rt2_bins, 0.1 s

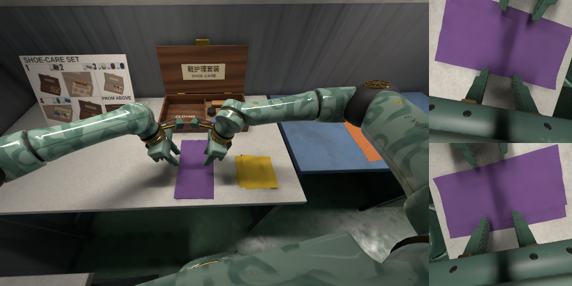R 457 -54 865, 6 36 -93, 98 -19 -1, 38. L 479 55 864, -5 -32 -95, -99 15 0, 38. Base. Head -12 52. Camera 147 -16 1348, 60 -13 -79, -21 -98 0

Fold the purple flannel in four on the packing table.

0 128 128 127 127 128 129 166 128 128 126 128 128 128 166 128 128 128 128 128
